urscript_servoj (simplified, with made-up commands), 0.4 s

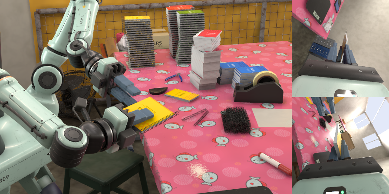R joints 0 36 -4 71 71 79 -6, 494 -30 289, 12 99 -7, 34 3 94, 9. L joints 44 7 82 132 -128 46 30, 403 41 296, 93 -14 -34, 34 1 94, 24. Torso joints 264. Camera 1024 -761 712, -54 75 -38, 82 58 -2
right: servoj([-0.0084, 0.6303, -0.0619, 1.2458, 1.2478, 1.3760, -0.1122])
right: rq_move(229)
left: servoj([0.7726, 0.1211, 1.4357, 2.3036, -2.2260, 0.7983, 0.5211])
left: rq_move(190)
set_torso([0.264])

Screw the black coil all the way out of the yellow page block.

right: servoj([0.0092, 0.6226, -0.0629, 1.2273, 1.2356, 1.4259, -0.0870])
right: rq_move(255)
left: servoj([1.1968, 0.1714, 1.7614, 2.3191, -2.3844, 0.6325, 0.7958])
